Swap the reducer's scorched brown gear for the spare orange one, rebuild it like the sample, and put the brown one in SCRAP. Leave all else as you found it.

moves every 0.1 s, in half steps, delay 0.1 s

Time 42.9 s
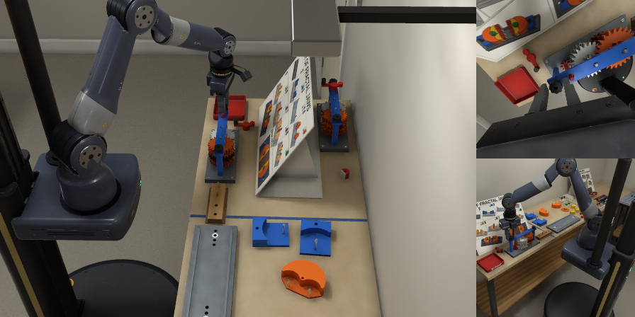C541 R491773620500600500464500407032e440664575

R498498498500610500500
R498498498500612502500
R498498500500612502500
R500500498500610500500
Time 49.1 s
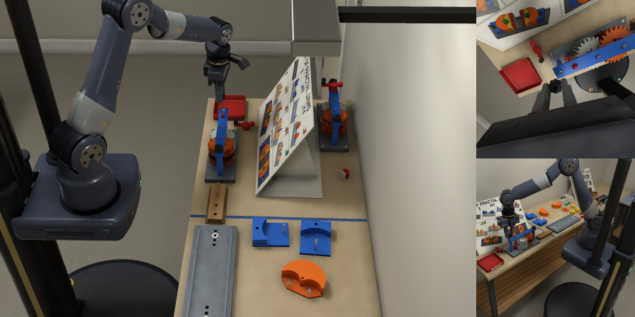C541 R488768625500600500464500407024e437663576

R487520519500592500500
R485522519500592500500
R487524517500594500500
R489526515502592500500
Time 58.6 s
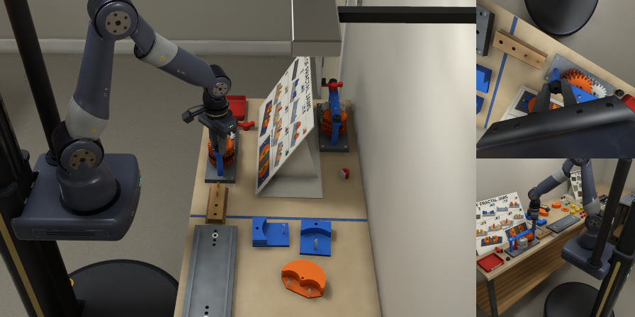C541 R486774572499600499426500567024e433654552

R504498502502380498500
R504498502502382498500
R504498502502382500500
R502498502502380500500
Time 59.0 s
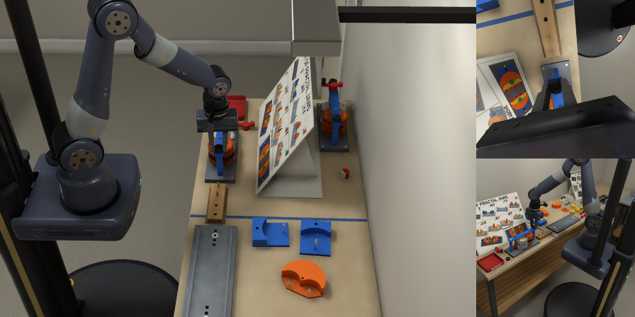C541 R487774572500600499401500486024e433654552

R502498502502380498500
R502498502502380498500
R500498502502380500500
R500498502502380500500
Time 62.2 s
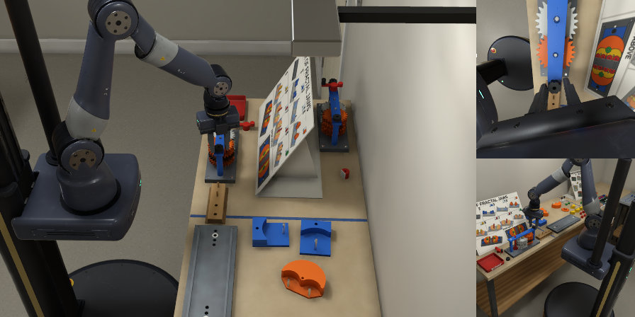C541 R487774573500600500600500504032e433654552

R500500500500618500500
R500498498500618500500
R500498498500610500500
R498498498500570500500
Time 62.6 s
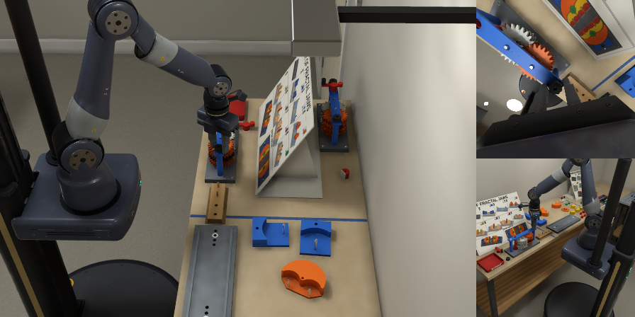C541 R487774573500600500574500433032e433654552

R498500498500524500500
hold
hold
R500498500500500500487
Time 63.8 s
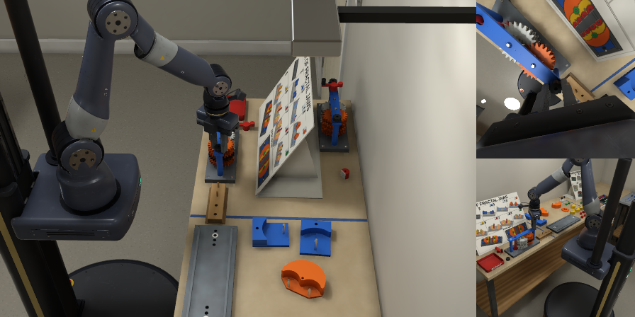C541 R487774573500600500589500454024e433654552

R502500496500380500500
R502500496500378500500
R504500496500380498500
R504500496502380498500
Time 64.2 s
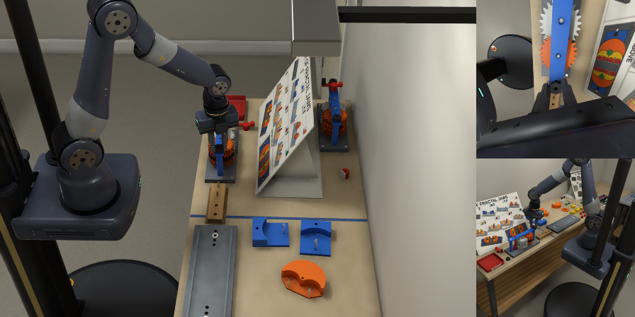C541 R486774573499600500592501540024e433654552

R504500498502380498500
R506500498500380498500
R506500498500378496500
R506500498502380496500
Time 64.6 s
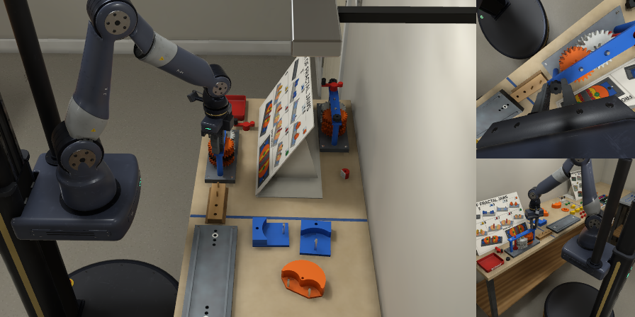C541 R486774573499600500527500596024e433654552

R506500500502380498500
R506500500500380498500
R506500502502378498500
R506500502502380498500
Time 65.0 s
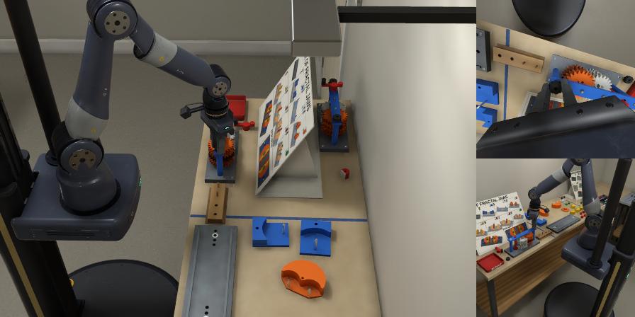C541 R486774572499600500434500575024e433654552

R506500504502380498500
R506498504502380498500
R504498504502380498500
R504498504502382498500
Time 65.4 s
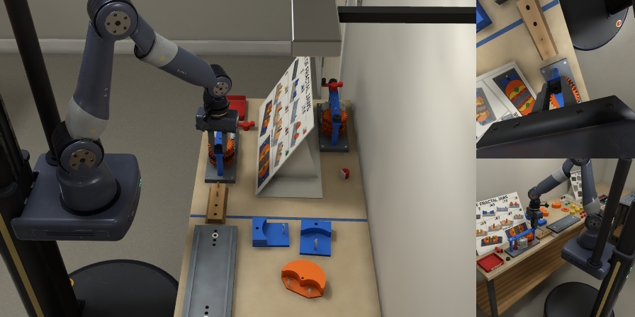C541 R486774572499600499400499507024e433654552

R502498504502380498500
R502498504504378498500
R500498504504382498500
R500498504502382498500
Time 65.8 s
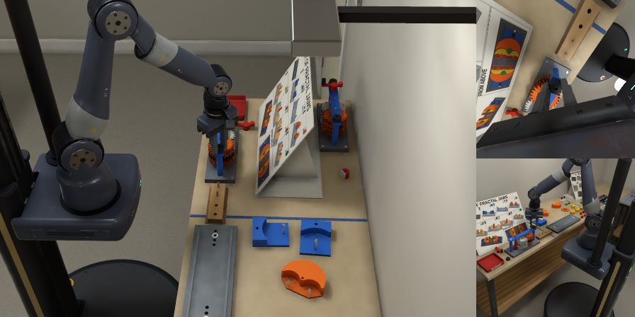C541 R487774572500600500431499427024e433654552

R500498502502378498500
R498498502502388500514
R498498502502428500508
hold
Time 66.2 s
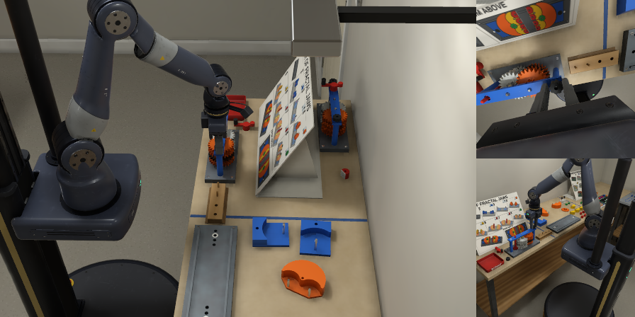C541 R487774573500600500507500400033e433654552

R500500498500496500500
R500500498500508500500
R500500498500550500500
R498500498500594500500
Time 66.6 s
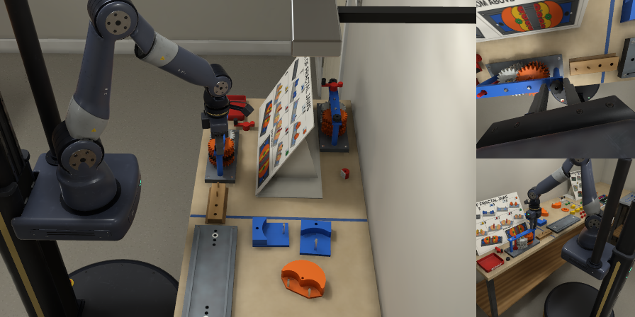C541 R487774573500600500505500400032e433654552

R498498498500612500500
R500498498500616500500
R500500498500618500500
R500500498500620500500
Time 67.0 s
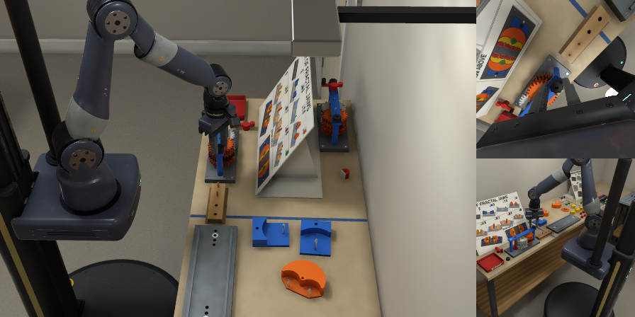C541 R487774573500600500422500437032e433654552

R498498500500620500500
R498498500500618502500
R498500498502618502500
R500500498500618500500
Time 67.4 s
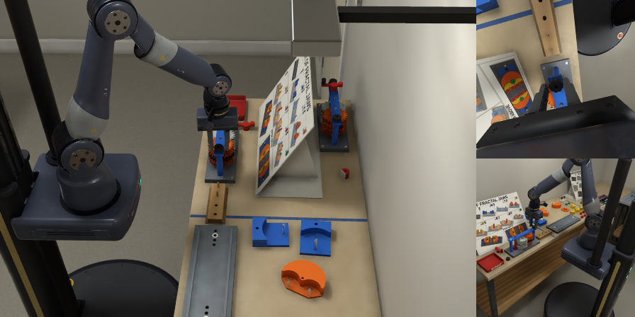C541 R487774573500600500401500510032e433654552

R500498498500620500500
R500498498500618500500
R498500498500618500500
R498500500500620502500
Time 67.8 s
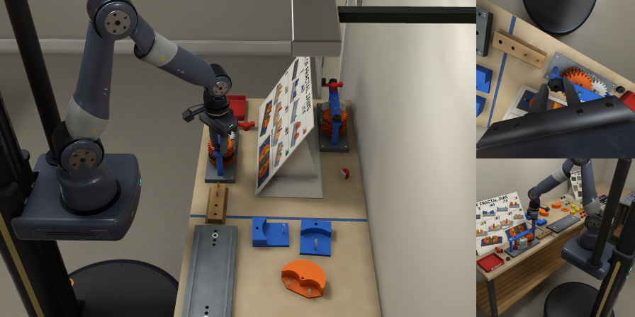C541 R487774573500600500445500584032e433654552

R498500500502618502500
R500498498500620500500
R500498498500620500500
R500498498500618500500
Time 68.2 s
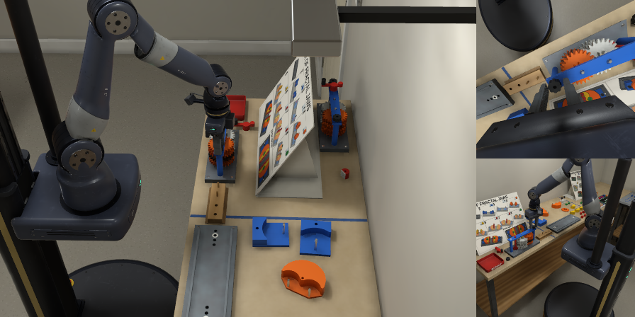C541 R487774573500600500541500591032e433654552

R498500498500618500500
R498500498500618500500
R498500498500620500500
R500498498500618500500
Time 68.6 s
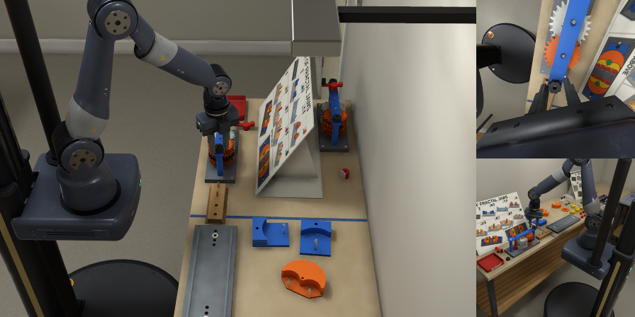C541 R487774573500600500593500537032e433654552

R500498500502618500500
R500498500502620500500
R498500498500618500500
R500500498500610500500
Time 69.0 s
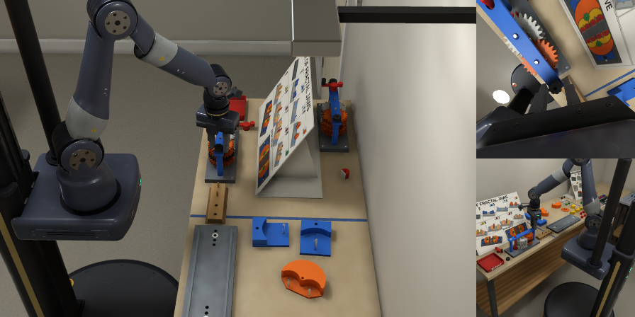C541 R487774573500600500587500451032e433654552

R500500498500568500500
R500498498500526500500
hold
hold
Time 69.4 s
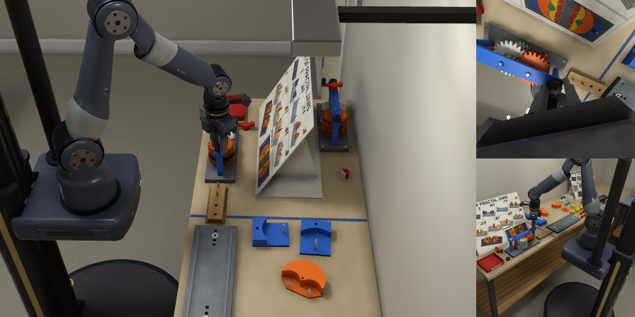C541 R487774573500600500559500420032e433654552

R498500500500498500487
hold
hold
hold
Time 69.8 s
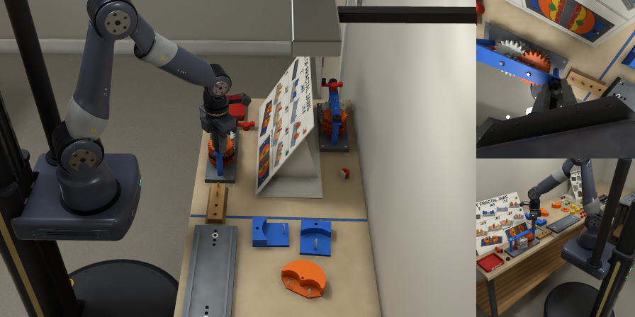C541 R487774573500600500560500420024e433654552

R500498498500492500500
R500498498500452500493
R500498498500408500504
R500498498500386500500
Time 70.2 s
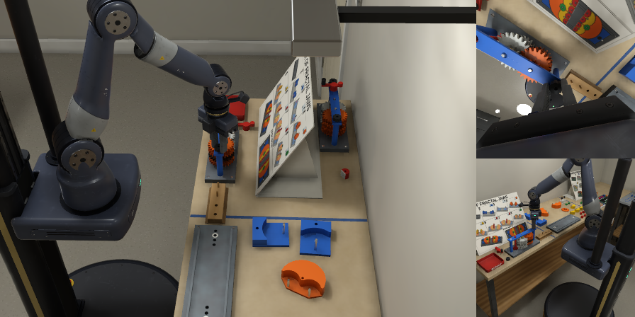C541 R487774573500600500578500437024e433654552

R500498496500380500500
R502498496500378500500
R502498496500380498500
R504498496500380498500
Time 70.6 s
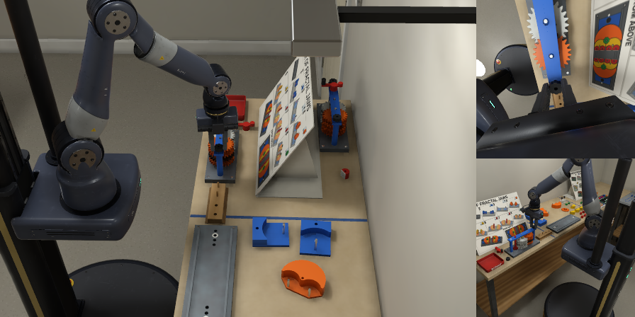C541 R486774573500600500598500520024e433654552

R504498496500380498500
R504498498500380498500
R506498498500382498500
R506498498502380498500
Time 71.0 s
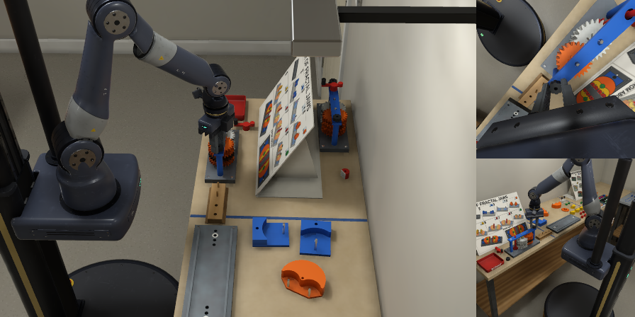C541 R486774573499600500547500588024e433654552

R506498500502382498500
R504498500500380498500
R504498500500378498500
R504498500500382498500
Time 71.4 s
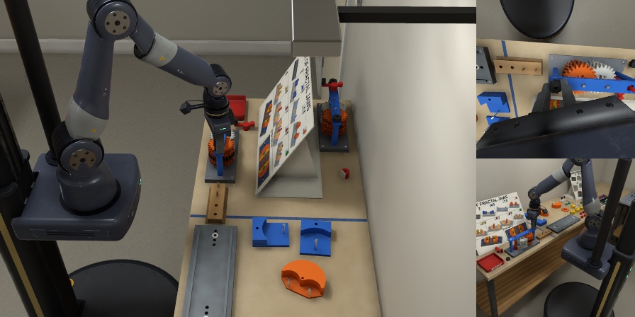C541 R486774573499600500461500592023e433654552

R504498500502382498500
R504498500502380498500
R504498500502382498500
R504498502502382498500
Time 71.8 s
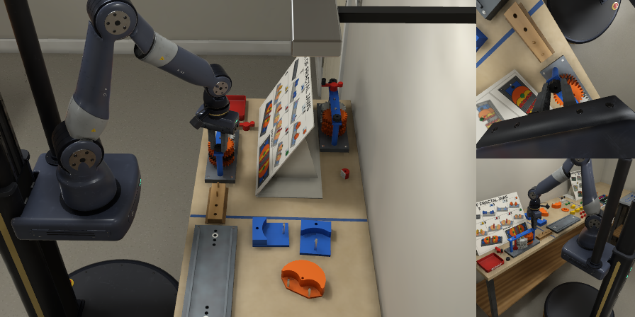C541 R486774573499600500404499529023e433654552

R502498502502378498500
R502498502502378498500
R502498502502380498500
R502498502502382498500
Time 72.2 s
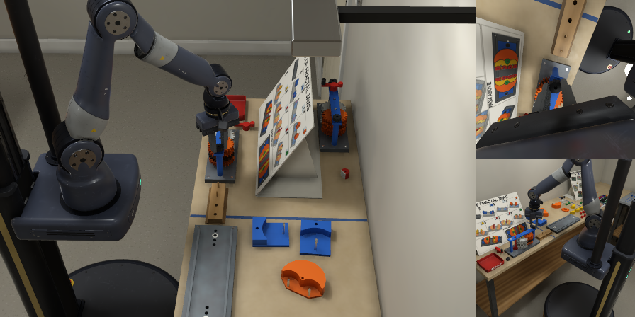C541 R486773573499600499417499444023e433654552

R502498500502380498500
R502498500502380498500
R502498500502388498515
R502498500502430498509
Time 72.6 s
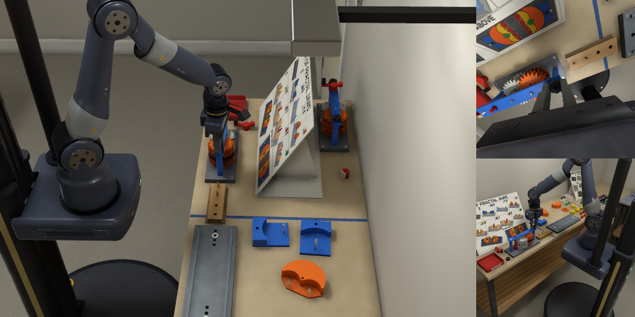C541 R487773573500600499491499400023e433654552

hold
R500500500502496500500
R498500500502508500500
R498500498500550500500
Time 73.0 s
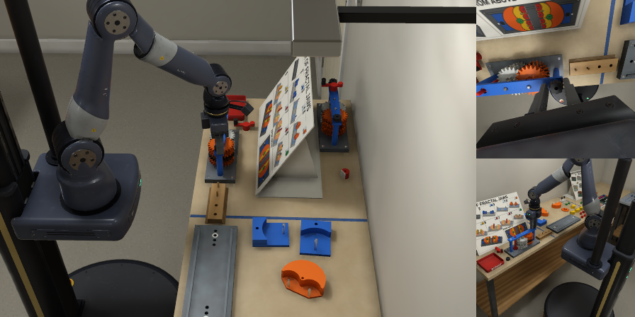C541 R487773573500600500511500401032e433654552

R498498498500594502500
R500498498500614502500
R500500498500618500500
R500500498500618500500
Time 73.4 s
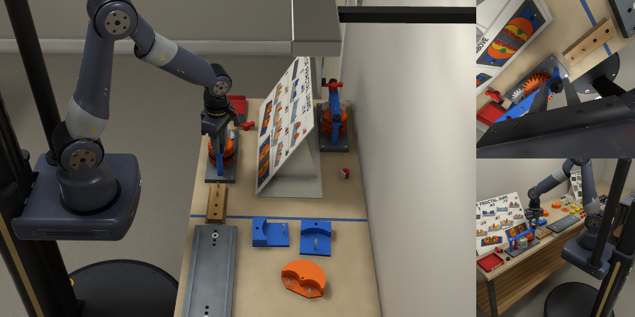C541 R487773573500600500446500416032e433654552

R498498500500618500500
R498498498500618500500
R498500498500620500500
R500500498500618502500
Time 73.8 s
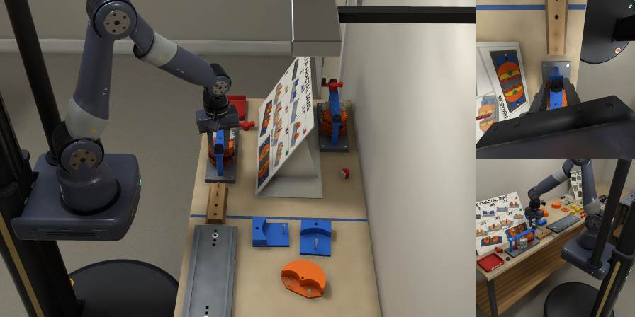C541 R487773573500600500401500489032e433654552

R500500500500618502500
R500500500500618500500
R498500498500618500500
R498498498502618500500
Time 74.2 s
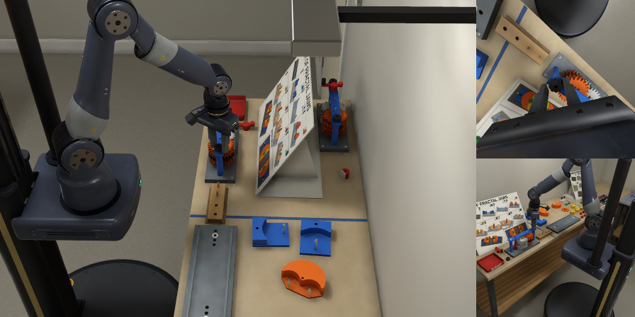C541 R487774573500600500428500570032e433654552

R500498498502618500500
R500500498500620500500
R500500498500618502500
R498498500500618502500
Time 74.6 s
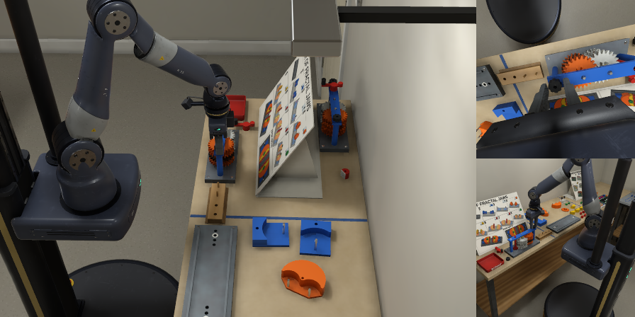C541 R487774573500600500520500598032e433654552

R498498498500618500500
R498500498500618500500
R500500498500618500500
R500500500500620500500
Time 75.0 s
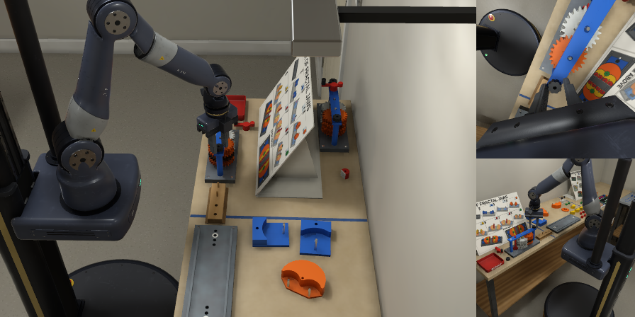C541 R487774573500600500588500547032e433654552

R500500500500618500500
R498498498502618500500
R498498498502618500500
R498498498500620500500
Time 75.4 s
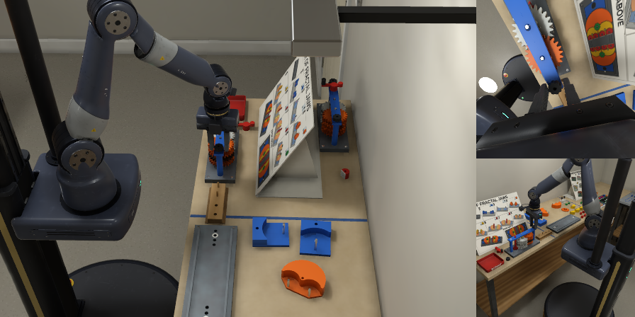C541 R487774573500600500596500472032e433654552

R500500498500612502500
R500500498500568500500
R500500498500524500500
hold
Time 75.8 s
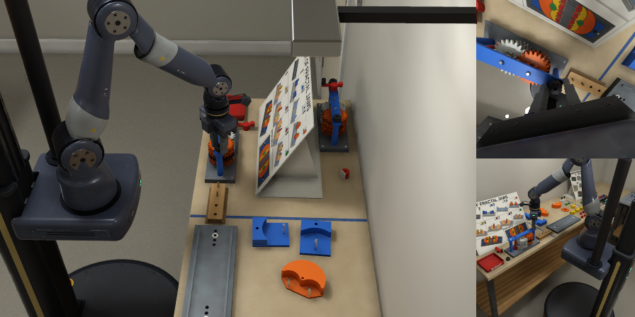C541 R487774573500600500560500420032e433654552

R500498500500500500500
hold
R498500498
R498500498500500500487
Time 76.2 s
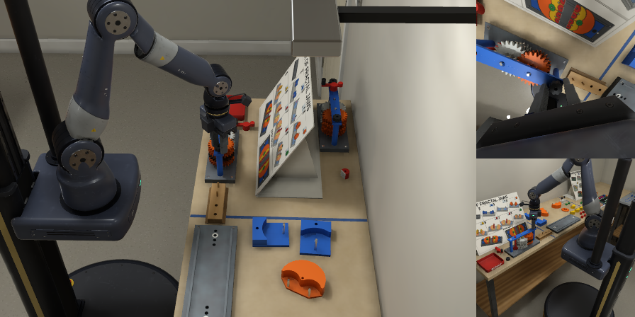C541 R487774573500600500560500420032e433654552

hold
hold
hold
R500498498500492500500
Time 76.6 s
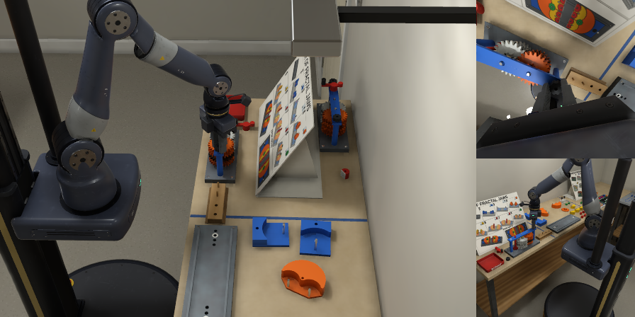C541 R487774573500600500560500420023e433654552

R500498498500450500494
R500498498500406500500
R500498498500386498500
R500498496500382498500
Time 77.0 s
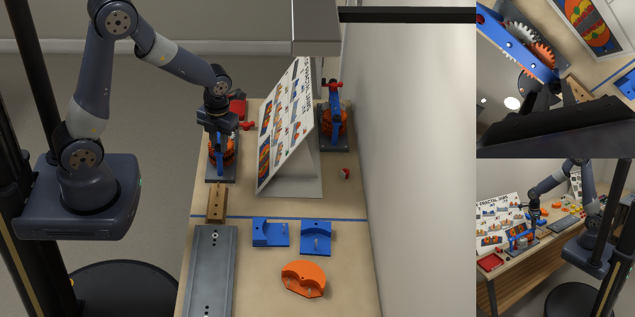C541 R487774573500600500593500464023e433654552

R502498496500380498500
R502498496500380498500
R504498496500380498500
R504498496500380498500
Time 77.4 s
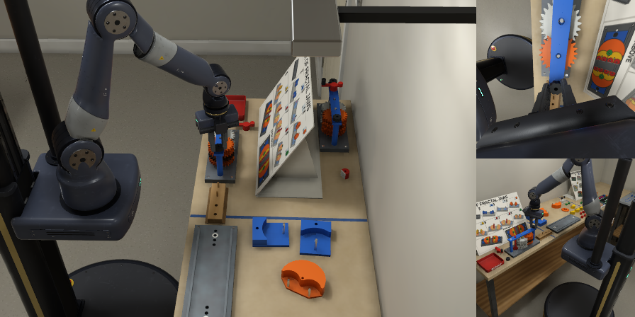C541 R486774573500600500587500550023e433654552

R506498496500380498500
R506498498500378498500
R506498498502380498500
R506498500502380498500
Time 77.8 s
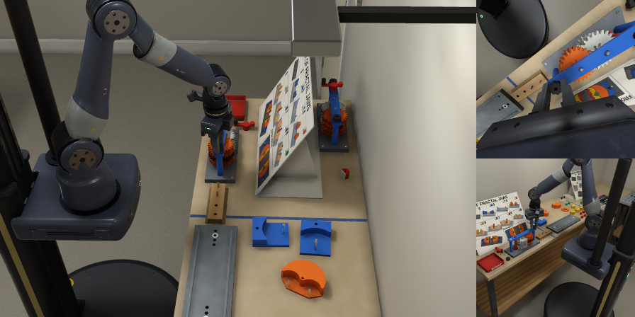C541 R486774573499600500526500596023e433654552

R508498499500382498500
R508498499502380498500
R506498502502380496500
R506498502502380496500
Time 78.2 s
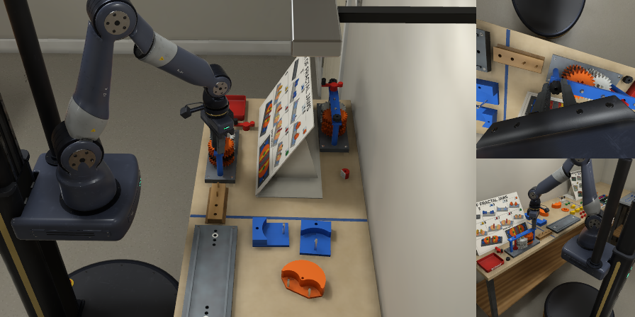C541 R486774572499600500443499582023e433654552

R506498504502380498500
R506498504502382498500
R504498504502382498500
R504498504502380498500
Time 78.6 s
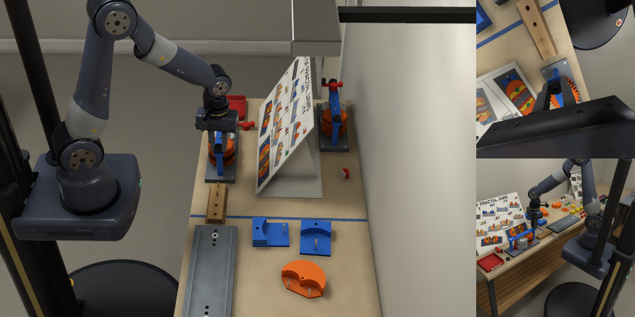C541 R486774572499600499400499496023e433654552

R502498504502380498500
R502498504502378500500
R500498504502378500500
R500498504502382500500
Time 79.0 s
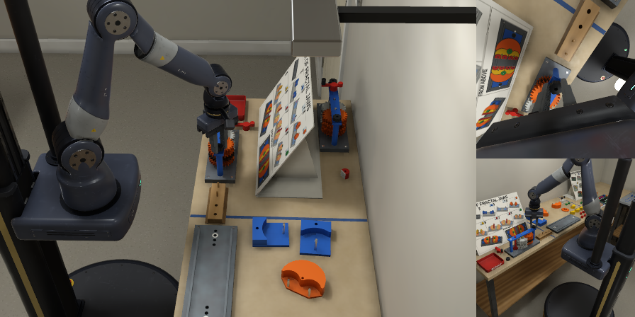C541 R487774572500600499432499427023e433654552

R500498502502382500500
R498498502502390500514
R498498502502430500509
R498498500502476500500
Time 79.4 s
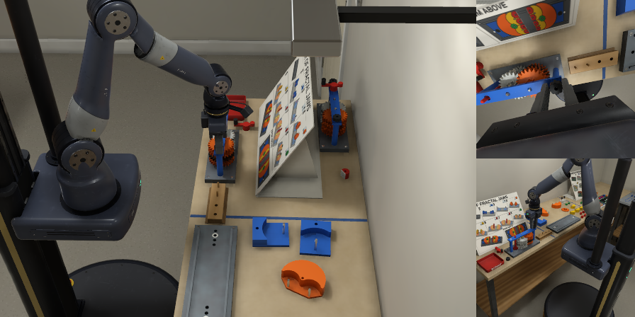C541 R487773573500600500507500400031e433654552

hold
R500500498500508500500
R500500498500548500500
R498498498500590500500
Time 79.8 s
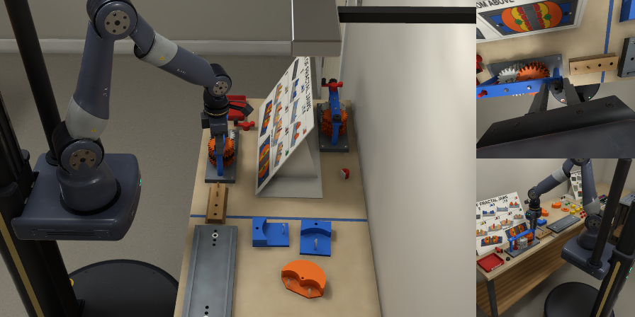C541 R487773573500600500504500400032e433654552

R498498498500608500500
R500500498500612500500
R500500500500614500500
R498498500500614502500
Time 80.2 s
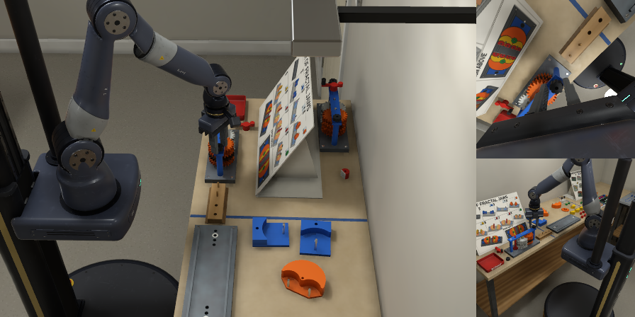C541 R487773573500600500431500428032e433654552

R498498498502614502500
R500500498500614500500
R500500498500612500500
R498498498500614500500
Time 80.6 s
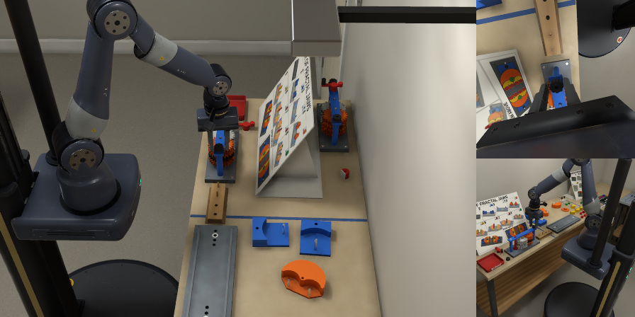C541 R487773573500600500400500504032e433654552

R498498498500614500500
R498500498500612502500
R500500498500612502500
R500498498500614500500
